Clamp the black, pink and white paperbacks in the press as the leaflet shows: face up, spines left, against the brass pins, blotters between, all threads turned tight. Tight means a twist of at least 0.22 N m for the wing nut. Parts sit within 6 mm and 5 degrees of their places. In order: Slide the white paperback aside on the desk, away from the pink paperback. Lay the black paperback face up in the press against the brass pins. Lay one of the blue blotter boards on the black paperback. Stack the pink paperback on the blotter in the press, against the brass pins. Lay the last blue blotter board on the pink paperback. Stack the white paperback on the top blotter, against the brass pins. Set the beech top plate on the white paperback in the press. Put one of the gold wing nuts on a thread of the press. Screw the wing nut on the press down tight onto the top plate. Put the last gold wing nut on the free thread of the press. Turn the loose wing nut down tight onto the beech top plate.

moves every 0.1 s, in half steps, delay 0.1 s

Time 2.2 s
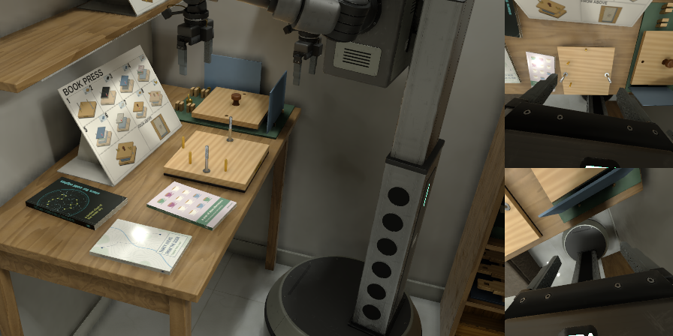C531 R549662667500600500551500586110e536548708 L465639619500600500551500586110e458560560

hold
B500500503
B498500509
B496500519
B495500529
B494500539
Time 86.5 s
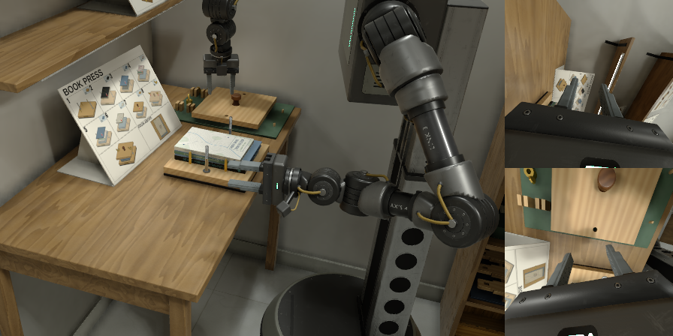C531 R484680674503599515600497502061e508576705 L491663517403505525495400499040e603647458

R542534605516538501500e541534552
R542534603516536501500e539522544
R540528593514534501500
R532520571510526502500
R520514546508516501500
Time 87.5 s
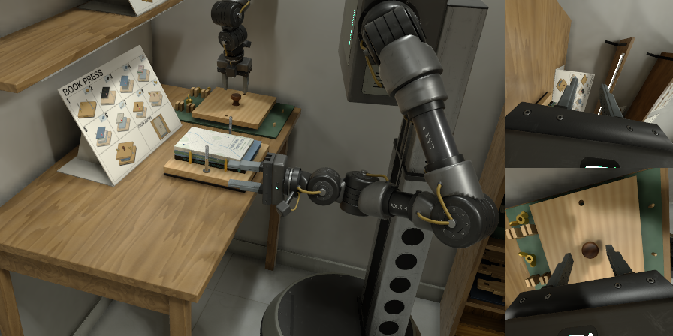C531 R495689700508596526595500470061e519582716 L491663517403505525495400499040e603647458

R502518502500502500500
R503536507
R505548507e504538501
R503544507e509544504
R503530505
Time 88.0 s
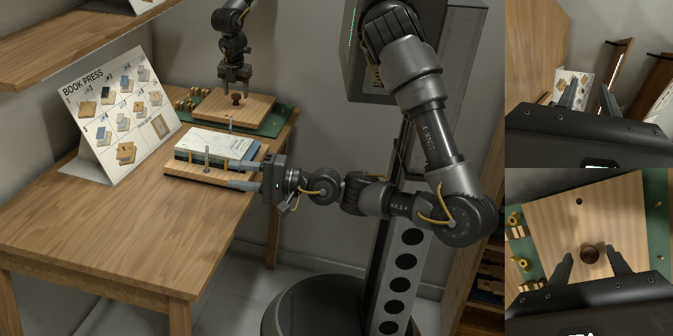C531 R495697701509596526595500469061e519589716 L491663517403505525495400499040e603647458

hold
hold
hold
R500500500500500500460
R500500502500500500460
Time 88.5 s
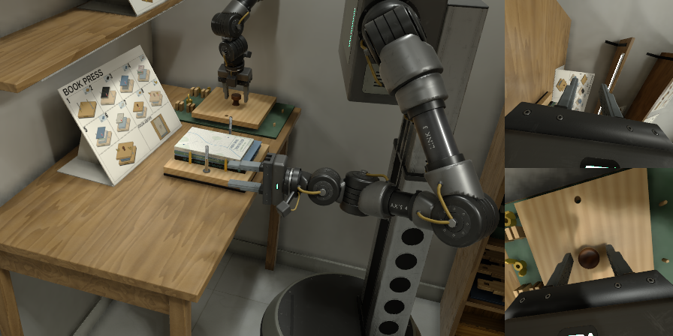C531 R496698702509596526595500469058e520591717 L491663517403505525495400499040e603647458

R500500502500500500460
R500500500500500500460
R500500500500500500490
R500500500500500500490
R500500500500500500490
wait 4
R500488498
R499476494
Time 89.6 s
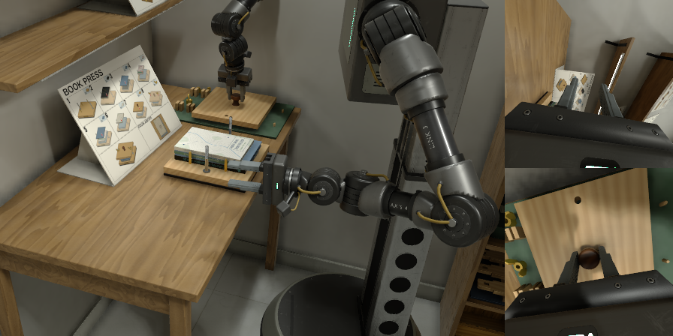C531 R496698702509596526595500469035e520590717 L491663517403505525495400499040e603647458

R496452477
R494436454
R491422427
R486422408e450448452
R486426398500498500500e441440434 Le500500500
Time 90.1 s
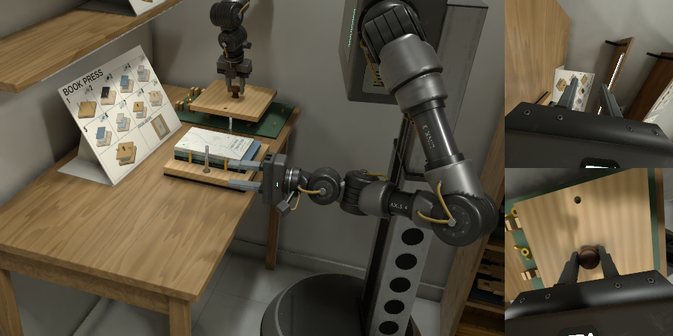C531 R494684690509596526595500469035e514582712 L491663517403505525495400499040e603647458

R487432396e439432424
R489434396e444436419
R487440394e447434411
R488454390e448446397 L502500500
R484472385e450468393
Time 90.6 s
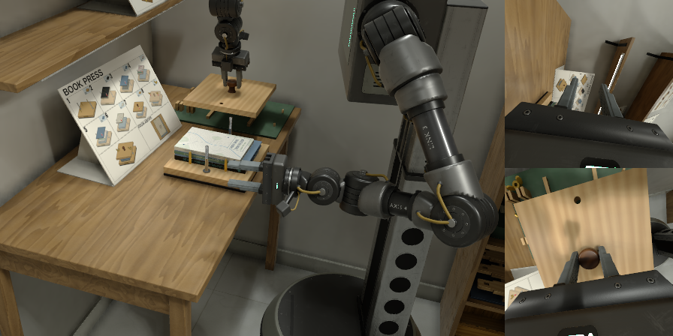C531 R491670664509596526595500469035e500567691 L491663517403505525495400499040e603647458

R482486379e453492388
R482494379e460500387 L500500498
R483498381500500500500e467490380
R483498381e475490382
R483498383e482498385
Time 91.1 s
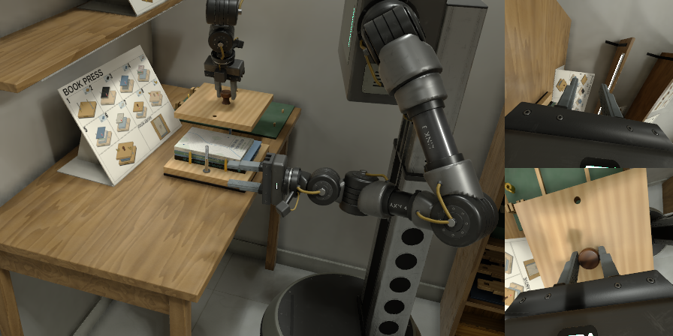C531 R486670634509596526595499469035e491566663 L490663517403505525495400499040e603647458

R484500385500500502500e489508394
R487504402e494514409
R490508421e498518424
R493508448e499516449
R498506469e501506470
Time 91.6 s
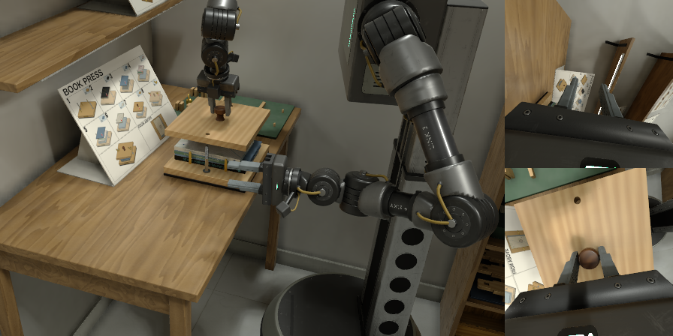C531 R483672612509596527595500469035e489569641 L490663517403505525495400499040e603646459

hold
R501496496
R500494500
hold
hold
hold
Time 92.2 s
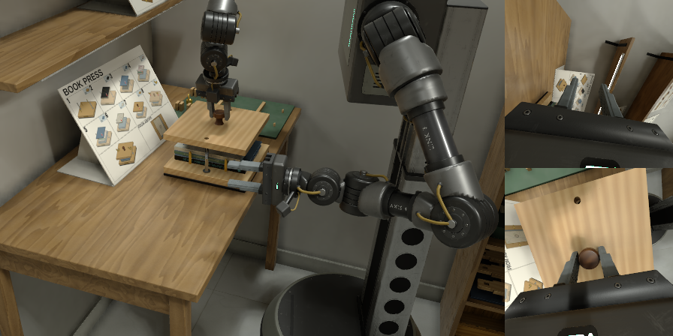C531 R483673610509596526595500469035e489570640 L490663517403505525495400499040e603647458

hold
R502494500
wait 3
R502496500
hold
R502500502
R502502502500502498500
R502504500
R502506500
